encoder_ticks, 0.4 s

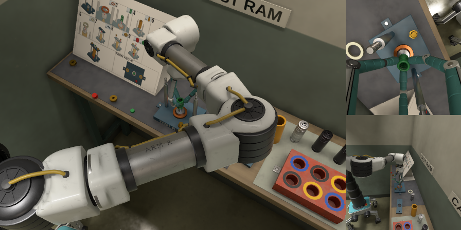R joints 96 60 -107 110 88 -78 -54, 545 -321 95, 0 -1 -100, -25 97 -1, 20, tips 0 -16 199, 14 8 199, -15 9 199. Torso joints 427. Base. Camera -74 -487 938, 54 17 -82, 29 -96 0
3141,2725,831,3300,3048,1160,1433,20,0,-16,199,14,8,199,-15,9,199,427,0,0,2048

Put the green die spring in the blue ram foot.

3137,2725,828,3300,3043,1168,1433,6,0,-8,196,3,2,195,-3,2,195,427,0,0,2048
